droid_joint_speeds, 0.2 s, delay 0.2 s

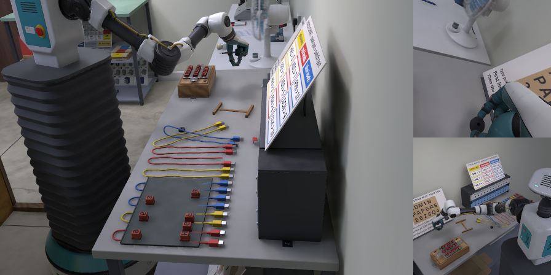R joints 9 53 96 42 -67 20, 480 -525 965, 0 -1 -100, 97 -24 0, 10, tips 15 30 125, 15 65 126, 7 45 65, -10 41 58, -21 41 53. Torso joints 403. Base. Camera -1095 -1349 1570, 74 47 -48, 51 -86 -7

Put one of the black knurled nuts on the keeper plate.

[0.52, -0.41, -0.20, 0.63, -0.66, -1.66, 1.00, 0.000, 0.000, 0.000, 0.000, 0.000, 0.000, 0.000, 0.000, 0.000, 0.000, 0.000, 0.000, 0.000, 0.000, 0.000, 0.000, 0.000, 0.000, 0.00]
